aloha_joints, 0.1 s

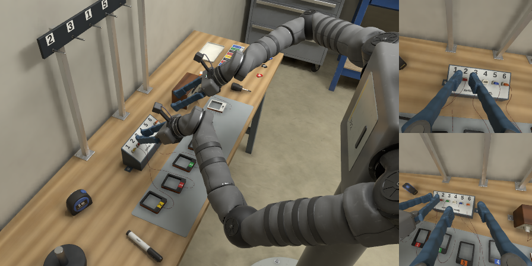R joints 64 60 -82 119 44 -62 -99, 615 -237 189, 76 17 -63, 21 -98 0, 55. L joints 43 -1 -57 77 18 -79 -105, 690 -95 120, 78 -13 -61, -16 -99 0, 15. Camera 321 673 960, 16 -70 -70, -96 -27 5
[0.751, -0.021, -1.003, 1.344, 0.308, -1.375, -1.835, 0.12, 1.113, 1.051, -1.427, 2.069, 0.764, -1.077, -1.728, 0.45]

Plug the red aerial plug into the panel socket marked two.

[0.728, 0.079, -0.951, 1.592, 0.451, -1.512, -1.904, 0.45, 1.113, 1.050, -1.427, 2.069, 0.764, -1.079, -1.727, 0.45]
